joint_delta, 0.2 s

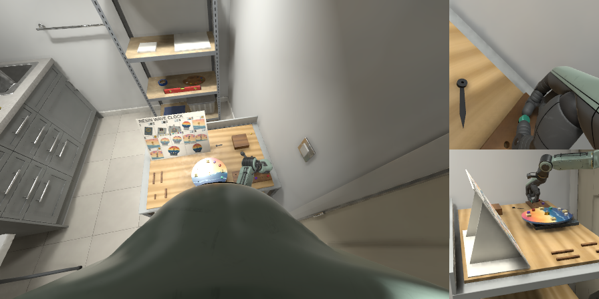R joints 22 3 84 -30 -63 56, 512 -258 27, 0 0 -100, 34 -94 0, 1, tips 22 41 128, 24 70 131, 8 52 78, -13 50 70. Torso joints 822. Base. Camera 99 -3 968, 53 -2 -85, -4 -100 0

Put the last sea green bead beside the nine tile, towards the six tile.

R500497530506477485499t501507497i502491496m500501499r500501498 B500500500
